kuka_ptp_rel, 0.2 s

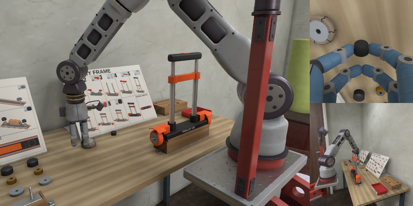R joints -40 38 101 -4 39 -118, 754 364 63, 6 -2 -100, -95 31 -6, 18, tips 18 -17 146, 18 17 146, -18 6 143, -18 -6 143. Torso joints 343. Base. Camera 14 660 426, 72 -63 -28, -66 -75 0

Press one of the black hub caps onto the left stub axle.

PTP_REL {A1 -2.94, A2 0.35, A3 0.38, A4 -7.76, A5 9.22, A6 5.12}
GRIP(2.3)
SET_thumb({thumb_x 0.0, thumb_y 5.1, thumb_z -3.0})
SET_index({index_x 0.0, index_y -7.0, index_z -4.9})
SET_middle({middle_x 0.0, middle_y -6.6, middle_z -4.1})
SET_ring({ring_x 0.0, ring_y 6.8, ring_z -4.1})
